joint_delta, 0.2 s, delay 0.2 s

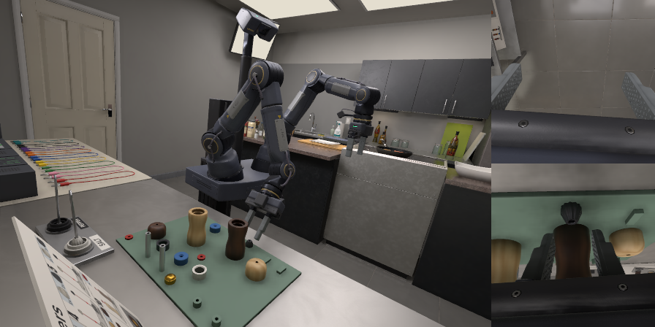R joints -19 45 -25 118 -76 44 149, 417 -339 913, 10 -64 -76, 99 16 -1, 39. L joints -14 24 1 84 -20 78 20, 483 168 1139, 0 0 -100, 0 100 0, 110. Torso joints 573. Base. Camera 837 -842 1291, -67 70 -25, 70 70 11

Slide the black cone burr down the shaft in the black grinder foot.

R513547495491474469550500 L500500500500500500500500 B500500500
